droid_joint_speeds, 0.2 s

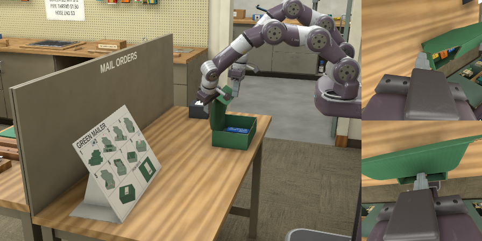R joints -18 37 13 86 4 36 14, 514 -33 216, 10 8 -99, 0 -100 -8, 0. L joints 15 44 24 62 38 53 -67, 583 215 209, 17 -47 -87, -49 -80 33, 0. Torso joints 790. Base. Camera 146 1825 752, 31 -89 -34, -95 -33 -1

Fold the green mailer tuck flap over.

[0.04, 0.23, -0.04, -0.23, 0.06, 0.11, -0.07, 1.00, 0.00, -0.01, 0.01, 0.01, 0.00, -0.01, 0.00, 1.00, 0.000, 0.000, 0.000, 0.00]
